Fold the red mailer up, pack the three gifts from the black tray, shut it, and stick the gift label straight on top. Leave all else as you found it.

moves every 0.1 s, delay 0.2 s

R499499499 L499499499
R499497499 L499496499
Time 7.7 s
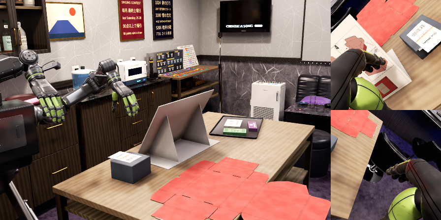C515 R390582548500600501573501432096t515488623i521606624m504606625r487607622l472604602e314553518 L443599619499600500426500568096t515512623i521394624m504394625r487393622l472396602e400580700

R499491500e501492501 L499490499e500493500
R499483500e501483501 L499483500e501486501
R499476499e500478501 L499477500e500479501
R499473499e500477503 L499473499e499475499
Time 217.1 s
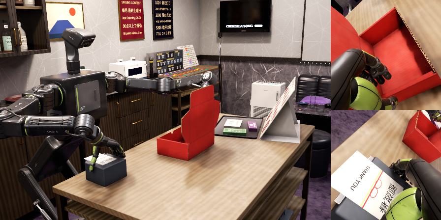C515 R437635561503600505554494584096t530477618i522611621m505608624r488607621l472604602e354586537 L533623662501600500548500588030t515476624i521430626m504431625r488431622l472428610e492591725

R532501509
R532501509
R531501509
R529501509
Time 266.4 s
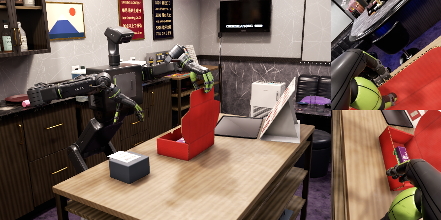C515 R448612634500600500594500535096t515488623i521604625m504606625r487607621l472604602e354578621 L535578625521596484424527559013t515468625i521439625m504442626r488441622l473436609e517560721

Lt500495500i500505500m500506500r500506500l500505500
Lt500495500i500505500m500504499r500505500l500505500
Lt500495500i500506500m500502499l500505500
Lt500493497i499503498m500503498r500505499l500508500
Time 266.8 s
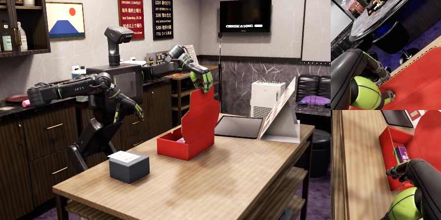C515 R448612634500600500594500535096t515488623i521604625m504606625r487607621l472604602e354578621 L535578625521596484424527559003t515464625i521444626m504448626r488447622l473442609e517560721

Lt502479491i499510495m500507496
Lt504467482i498515491m501511494r501506497
Lt505464480i499516492m501511494r501506497l501503499
Lt505465481
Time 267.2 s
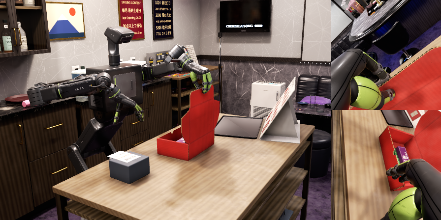C515 R448612634500600500594500535096t515488623i521604625m504606625r487607621l472604602e354578621 L535578625521596484424526559000t515462624i521448624m504449625r487450622l472448610e517560721

Li503517492r501505498l501503499
Lt504467482
hold
hold
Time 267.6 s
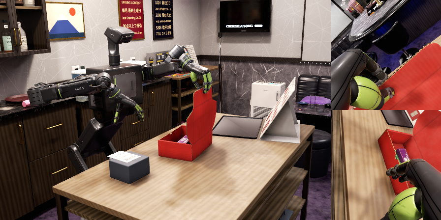C515 R448612634500600500594500535096t515488623i521604625m504606625r487607621l472604602e354578621 L535578625521596484424526559000t516460623i518448624m503450625r487452621l473451609e517560721

hold
hold
L499497501
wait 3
R502498498500502497500t500505501i500495501m500494500r500494500l500497502 L498498504498500498500
R505497494500504494500 L496498505496500495500
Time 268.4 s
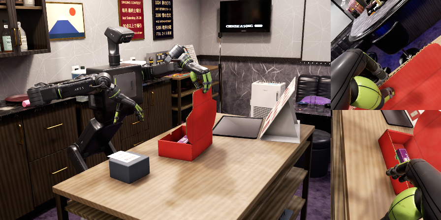C515 R448612634500600500594500535096t515488623i521604625m504606625r487607621l472604602e354578621 L535578625521596484424526559000t516460623i519448624m503450625r487452621l473451609e517560721

R509497490499507491500t500507501m500494500r500495500l500497502 L493499506495499493500
R511497488499509488500t500507500m500494500r500494500l500496502 L491500507493499491500
R512497486500509486500t500506500m500494500r500494500 L490501507492500489500t502467482l499501500
R514497485500510485500t500505500i501507498m500494500r500494500l500496502 L490502508491499488500e508503510
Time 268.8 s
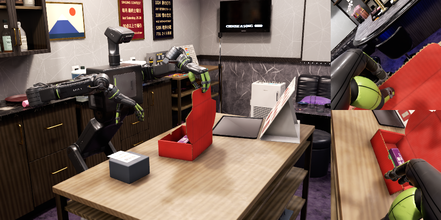C515 R451611631508600499595492529090t515493624i520596627m504601625r487601621l472601604e351578622 L533578626527594479426534558000t516460623i519447625m503450625r487452621l473451609e520560723

R514497484499510485500t500506500i501509497m500495500r500494500l500495502 L490503508491499488500
R514496485499510485500t500506500m500495500r500494500l500495502 L490503508491500488500
R513496484499510486500t500506500i500506498m500495500r500494500 L490505508491500488500
R514497485499510486500t500506500m500495500r500494500l500492501 L491506507490499488500m502510495l501502499
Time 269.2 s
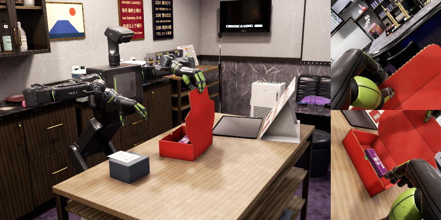C515 R457610623529596495595472515080t515500624i521598627m504594625r487594621l472595607e347579624 L529579629542585468433553552000t516460623i519447625m503450625r487452621l471451610e523562727

R514497484499511485500t500506500m500495500r500494500 L492508507491499488500
R514497485499511485500t500505500m500495500r500495500l500494500 L492509507491499488500
R513498486499509487500t500505500m500495500r500495500l500494500 L494510506492499489500e500507498
R512498488499508488500t500505500m500495500r500495500l500494500 L497511504493499491500t501468483l502504498e500507498
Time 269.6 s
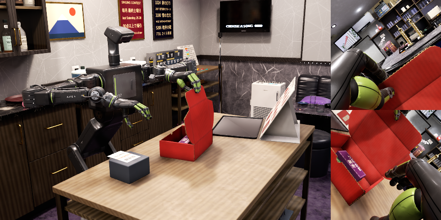C515 R464609615548587488588452501071t515508624i521600626m504587625r487586621l472586609e345580625 L525580631556570457445571544000t516460623i519447625m506450625r487451621l471450610e525565729

R511497489500508489500m500495500r500495500l500494500 L498512504493499492500e499509496
R511497490500507490500t500504500m500495500r500495500l500494500 L499513504493499492500
R511498490499507490500t500503500m500495500r500495500l500494500 L499514504494499492500
R512498488499508489500t500503500m500495500r500495500l500494500 L499517504493499492500
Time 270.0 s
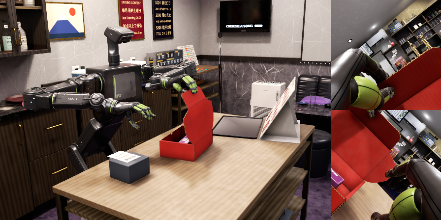C515 R469608609561577480577437491062t515513624i521600626m504581625r487580621l472579609e346582625 L522582633566556449456583535000t516460623i519447625m507449625r487451622l472450609e525567728

R515497486499509487500t500503500m500495500r500495500l500494500e511524497 L499523504492499490500m498512494l502504499
R516496485500510485500t500503500m500495500r500495500l500495500e512530498 L500527504492499490500
R515497486500510485500t500503500m500495500r500495500l500495500 L501528504492499490500e497528492
R513496487499509487500t500498500m500496500r500495500l500495500e508518499 L502526503493499491500i500515493l501501499e497533495
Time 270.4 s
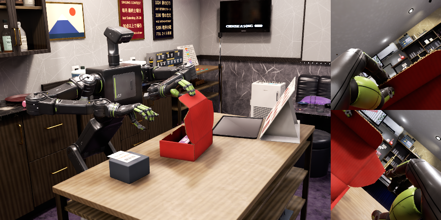C515 R474607603569566471564425484056t515517624i521600626m504575625r487574621l472572609e350589623 L520586634572540443469592525000t516460623i520448625m507449626r487451622l473451609e524572726

R511497491499507491500m500495500r500495500l500495500e512523501 L504523502495499493500t502466482m497513493e497530497
R508497495499505494500m500496500r500495500l501495500 L505518501497500496500e498520499
Rm500496500r500495500l501495500 L505514501
Rm500495500r500495500l500495500 Lt506465481i501517491m499513493l500499500
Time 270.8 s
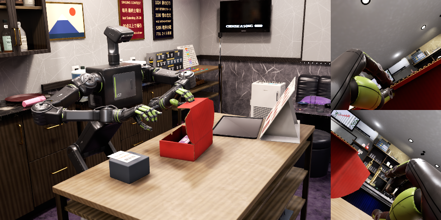C515 R479605596576552461547414478053t515517624i521600626m504570625r487568621l472565609e356600623 L520593634577521440484598513000t515462624i519449624m508448626r487449622l474453608e523583724

Rr500495500l500496500
Rm500495500r500495500l500496500 L505509502501499504500
Rm500495500r500495500l500495500
Rm500495500r500495500 Lt505466481i500516492m503515492r502507497
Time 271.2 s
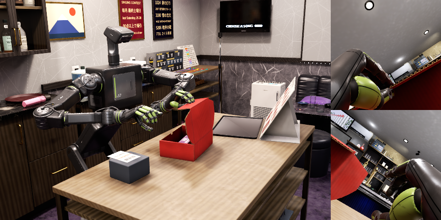C515 R480605595577550459544413477051t515516624i521600626m504564625r487562621l472559609e357603623 L520595634578518439487598512000t514461624i519448624m502446626r487448622l473452608e523585724

Rm500495500r500495500l500496500
Rm500495500r500495500
R503500500m500495500r500495500 Li495517492m501515493r500506497
Rm500495500
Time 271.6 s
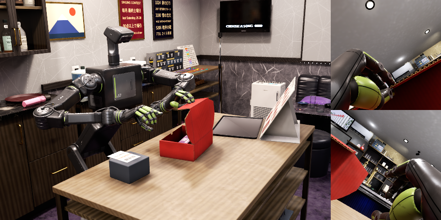C515 R480605596577550460544413477048t515516624i521600626m504558625r487556622l472554609e357603623 L520595635578518440486598511000t516461624i524449624m504446626r488448622l473451608e523585724

Rt500502500m500498500r500501500l500502500
Rt500510499i500499500m500499499r500522500l500523500
Rt500506500i500501499m500498500r500514501l499515501 Lt502466482i496518491
Rt500506500i500500499r500495500l501495500
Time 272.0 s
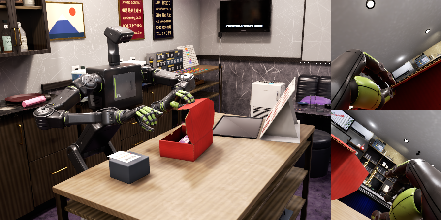C515 R480605595577550460544413477045t515516624i521600626m504553625r487551622l472553609e357603623 L520595635578518440486598511000t517461624i523448625m505446626r487447622l473451608e523585724

Rt500504501r500494499l501493499
Rt500505500r501492499l501491499 Lr502507497l502500500
Rt500505500r501494499l501494499
Rt500505500r500495500l500495500
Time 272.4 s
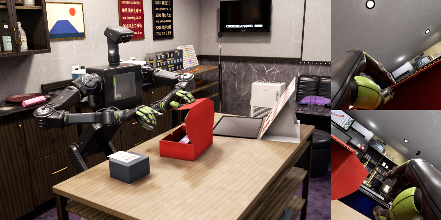C515 R480605595577550460544413477035t515524624i521596627m504551625r487557622l472559610e357603623 L520595634578518440486598511000t516461624i522448625m505446627r486447622l473451608e523585724

Ri500508498r500495500l501495500
Rt500504500 Lt500480492i498511495m500509496r501503499
Rt499505500l500499500 Lt500498500i500501500m500501500r500501500
Lt500502500i500498500m500498500r500498500l500498500
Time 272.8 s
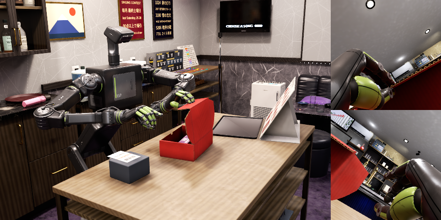C515 R480605595577550460544413477029t516530624i521597627m504551625r487553622l472554609e357603623 L520595634578518440486598511000t516461624i522448625m505446627r487447622l475451609e523585724

Rt500505500 Lt500503500i501496500m500496500r500496500l500496500
Rt500505500 Lt500508499i500491499m500488500r500492499l499487501
Lt500512500i500488500m500486500r500487499l499488501
Rt500504500 Lt500508500i499488499m499489498r500488499l498487500
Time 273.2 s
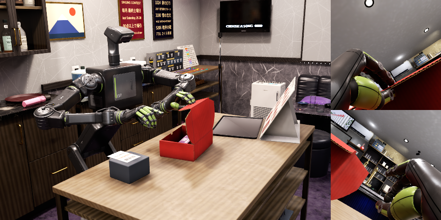C515 R481606595576550460545414477027t515535624i521603625m504551625r488551622l472553609e357603623 L520596634577519440485598512005t516464624i522444625m505442627r487444623l475449608e523586724

Rt500504500 Li499492500m499497498r501492499l499491500
Rt500504500 Lt499500500i499496499m499503498l499494500
Rt500505498i500497501m500498499r499513501l499510501 Li499499500r500502500l499496500
Rt502516494i500490503m500495498r500519500l500520500 Li499501500m499506499r500504500l499499500
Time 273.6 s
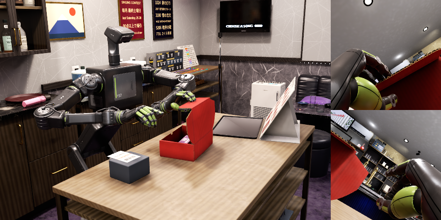C515 R481606595576550460545413477023t515540625i521603625m504551625r488551622l472553609e357603623 L521597634577520440484598512029t516473624i521429625m505429626r488430621l473434609e523586724

Rt500501500i500496500m500499500r500498500l500501500 Li500504500m500507499
Rm500501500r501493499l501492499 Li500505500m500507499r500504500
Ri500501498r500493499l501492499
Ri500498499r500494499l501494499 Li500503501m500506499
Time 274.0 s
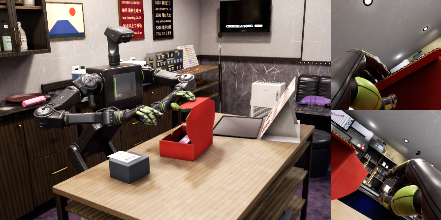C515 R481606595576550460545413477008t517549622i521596627m504549625r487564622l471566610e357603623 L521597634577521440484598512028t515473624i520429625m504431626r488431621l472431609e523586724

Ri500495500
R502498500i500494500 L498500504t500502501i501500501m500503499r499499500l500498500
R504499499500499500500i500494500 L490498509t500502500i501499500e502508504
R507499497i500495500 L486497516t500495500i500501499r500505500l500505500e504515508
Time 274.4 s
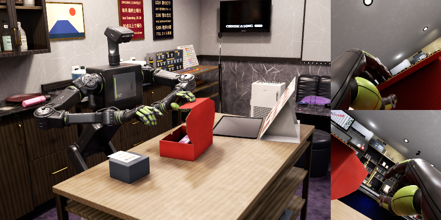C515 R481606595576550460545413477014t516544624i521594625m504551625r487552622l472554609e357603623 L520597634577520440484598512025t515473624i521433626m504433626r488434622l472431609e523586724

R510498495500498500500t499498500i500494500 L486498523501499501500m500502500l500505500e505519511
R512499494500498500500i500494500 L494501530502498503500i500501500m500501500l500505500e509524520
R514499492500498500500i500495500 L509506537504497506500t500496500i500499500r500499500l500505500e513531533
R516499491500497500500i500495500 L520510541505497507500t500496500l500505500e514534543
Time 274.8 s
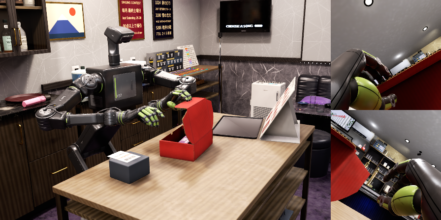C515 R483606593577550461545414478011t516543624i521588625m504551625r487551621l472553609e360605622 L515596640577522440483598513022t515471624i521433625m504434625r487435622l472434609e525591727

R519499490499497500500i500495500 L525512544505497507500t500496500r500499499l500505500e512533549
R519499489499497500500i501495500 L526512545505496507500t500496500l500506500e511522548
R519499488500497500500i501495500 L525512544504496507500t500496500l500505500e511508546
R518499488500497500500i500495500 L526512543504497508500t500496500i500501500l500506500e510499546
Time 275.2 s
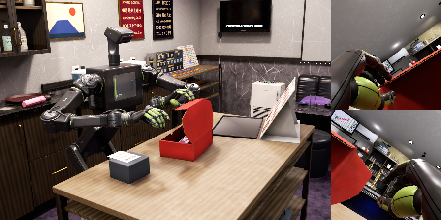C515 R490606588579550464546413480009t515542624i520581625m504551625r487551621l472553609e367607621 L522600657577533444473595519019t515466624i521432625m504432626r487434622l472439609e531604744

R517499490500497500500i500495500 L527511542505497508500t500496500i500499500l500505500e509495548
R515500491500498500500i500495500 L530509535505497506500t500496500i500499500l500503500e506492544
R513498493500498499500i500495500 L535504521503498504500t500496500e504489535
R510499494i500495500 L536501507502498503500t500498499i500502500m500502499l500494500
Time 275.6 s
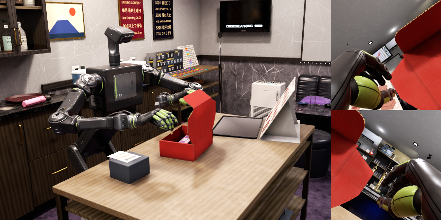C515 R498606583580550468547414482006t515542624i521575625m504551625r487551621l472553609e375609619 L534606675575545451462589524013t515461624i521432625m504434626r487435621l472446609e536605765

R508500495500499500500i500495500 L529499497t501488495i500508498m500506498r500501500l500491500
R506499496i500495500 L518497494t500499500i500504500m500505500r500504500l500501500
Ri500495500 L508498497i500503500m500504500
Ri500495500 Li500501501m500503501r500504500
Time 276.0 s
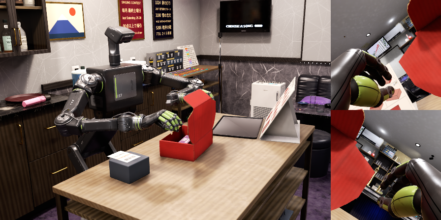C515 R503606579581550470547413483003t515542624i521569625m504551625r487551621l472553609e381611619 L548607679574550455457587527006t515456623i521433625m504436625r487435621l473442609e538601775

Ri500495500 Li500503500m500505500r500505500
Ri500495500 Li500504500
Ri500495500 Li500504500m500505500r500505500
Ri500495500 Li500504500m500505500r500505500
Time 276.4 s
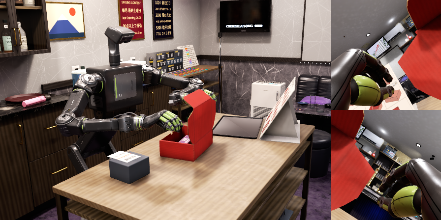C515 R504606579581550470547413483000t515542624i521563625m504551625r487551621l472553609e382611619 L550607677574550455458587526003t515457624i521437625m504441625r487440621l473447609e538601775

R498498501i500495500 L499500500i500504500m500505500r500505500
Ri500495500 Li500504500r500505500
Ri500495500 Li500504500m500502500
Rt500502499 Li500504500
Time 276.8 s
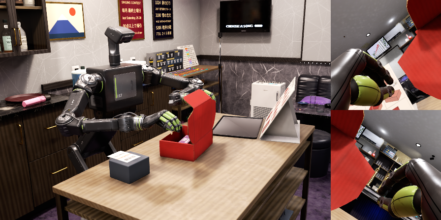C515 R504606579581550470547413483000t515542624i521557625m504551625r487551621l472553609e382611619 L550607677574550455458587526000t515457624i521442625m504448625r487446622l473447609e538601775

Rt501514495i499493497m500496499 Li500505500
Rt503525489i499488494m501493497 Lt500495498i500503499m500502499
R498499501t504527487i499487493m501493496 L500499501500501500500t502480492i499509496m500506497 B500499501
R496499502t502517493i499491496m501495498 Lt503473488i499512494m501507496 B501497503
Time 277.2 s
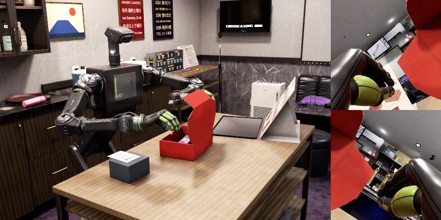C515 R504606579581550470547413483000t515543624i521553626m504550625r487551621l472553609e382611619 L550607677574550455458587526000t515458625i521446626m504449626r487449621l473447609e538601775

R494499502500501500500t501506497i499495498m500498499 L499499501500501500500t502483494i499508497m500505498 B502494506
R493499502500502500500t500498500i499499500m499500500 L499499500500502500500t501494498i499504498m500502499 B502492508
R492499503500502500500t500498500i500499500 L499499499500502500500t500501500i499501500m499500500 B503490510
R490498504500502500500 L499499500499503500500t500500499 B504488512
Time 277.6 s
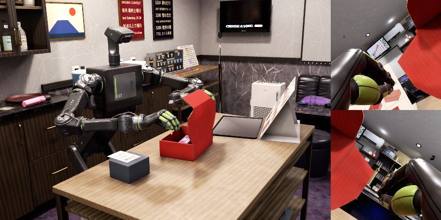C515 R503606579581550470547413483000t515547623i521554625m505550625r487551621l472553609e381611618 L550607677574550454458587527000t515453623i522446625m504450625r487449621l473447609e537601775

R490498505500503500500 L499499500499503500500 B504487514
R489499505500503500500 L499499500500503500500i500502499m501501500 B504486515
R488499505500503500500 L499498501500503500500 B504485515
R488498505500503500500i500498499 L500499501500503500500 B504485515
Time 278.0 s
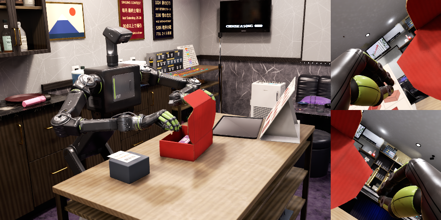C515 R503606579581550470547414483000t515544623i521555626m504550625r487551621l472553609e378609610 L550607677573550454457587526000t515456623i521445626m503450625r487449621l473447609e532601777

R489499504500503500500t500502500 L499499500500503500500m500501499 B504486515
R490499505499503500500 L500499500500503500500 B504487514
R491498505499502500500 L500499501500503500500 B504488512
R492498504500502500500 L500499502500502500500 B503490511
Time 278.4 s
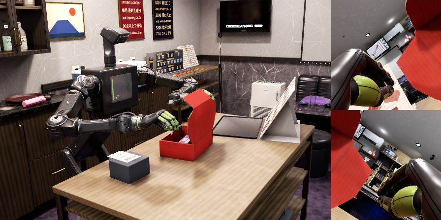C515 R503606578581550470547414483000t515544623i522554625m504550625r487551621l472553609e377608604 L550607677573550454457587526000t515456623i521445625m504450625r487449621l473447609e529600778

R494499504 L499499501500502500500 B503492509
R495499504500501500500 B502494507
Ri499497499 Li500502500 B501496504
R499499502500501500500
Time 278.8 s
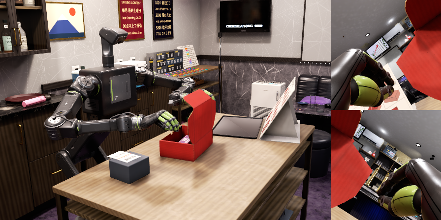C515 R503606578581550471547413483000t515544624i522555625m504550625r487551621l472553609e377608599 L550607677573550454457586527000t515456623i521445625m504450625r487449621l473447609e525599779

R499498502 L500499502i500503499
hold
hold
hold
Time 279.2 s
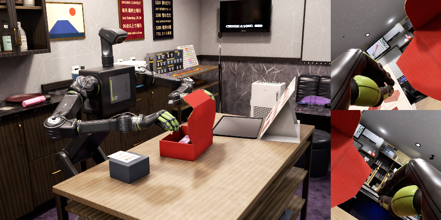C515 R503606578581550470547414483000t515544624i521554625m504550625r487551621l472553609e377608597 L550607677573550454457586527000t515456623i521446626m504450625r487449621l473447609e524599779

hold
R510498499 L508498495
R520498498 L517497490
R526498498 L519498486
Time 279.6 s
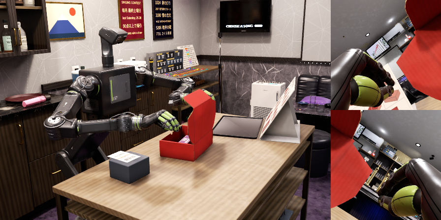C515 R503606578581550470547414483000t515544624i521554625m504550625r487551621l472553609e377608597 L550607676573550454457586527000t515456623i521446625m504450625r487449621l473447609e524599779

R526498500 L515498484
R517497506 L505497487
R506498510 L496497491
R500498511 L492498495t500497500e502498491
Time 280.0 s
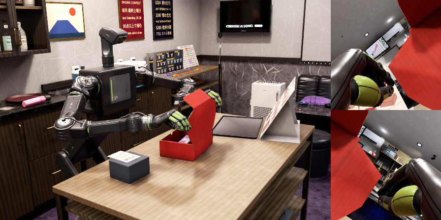C515 R514606577581550470547414483000t515544624i521554625m504550625r487551621l472553609e387609597 L558607669573550454457586527000t515456623i521446625m504450625r487449621l473447609e525600774

R499499510 L492499496
R498499510 L491499496
R496500510r500496500l500496500 L490500497t500497499
R494499512500499500500t503512495i500492497m501496498 L487499498
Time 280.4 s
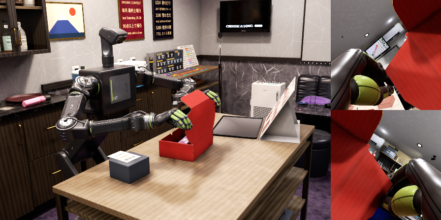C515 R515605581581550470547413483000t514544623i521554625m503550625r487551621l472553609e389610597 L555606667574550454457587526000t515456624i521446625m504450625r487449621l473447609e526599771

R493499514t505523489i499487494m501493496 L484499497
R492499516t506528486i499484493m501492496 L481499496
R491499519e494499500 L479499495
R491499521e494499500 L479499494
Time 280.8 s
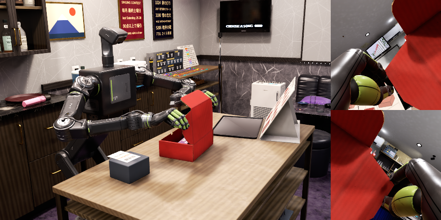C515 R512606584581551470547414482000t513546622i521553624m504550625r487547621l472549609e386610597 L551607668574550455457586526000t515456624i521446625m504450625r487449621l473447609e526600770

R491499521t505522488i497486494e495500500 L479499493
R493500522i496487494m501491495e498502501 L479499491
R495499523r500504500l500504500e501503501 L480499488
R499499523e505504501 L483498486
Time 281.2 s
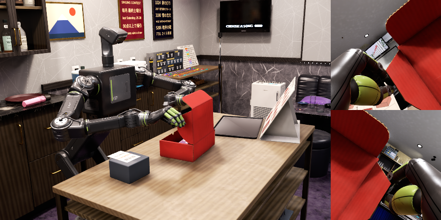C515 R509606592581550471547414483000t514551621i524551624m503551625r487547621l472549609e383609597 L542607665573550454457586526000t515456624i521446625m504450625r487449621l473447609e525602766

R501499522e507505502 L485499487
R499498519e505502501 L487498492
R495498515 L487499499
R484498509t505518490i499488494m502492496 L483499510t500498499
